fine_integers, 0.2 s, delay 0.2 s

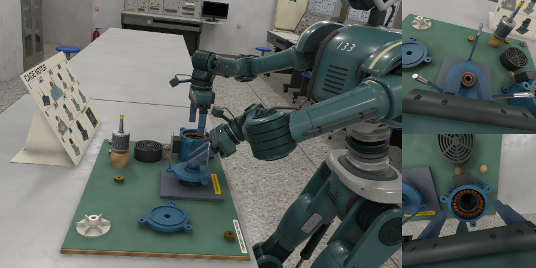R 420 -220 128, 0 -1 -100, 13 -99 1, 110. L 441 -25 95, 75 -3 -66, -5 -100 0, 31. Base. Camera 571 962 540, -13 -93 -35, -99 10 11
41966,-21969,12814,31204,2048,56,11000,44056,-2453,9548,28479,-689,12834,3055,0,0,0

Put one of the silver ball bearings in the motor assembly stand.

41980,-21949,12834,31205,2050,61,11000,44066,-2417,9261,28514,-566,12849,1859,-2,9,0
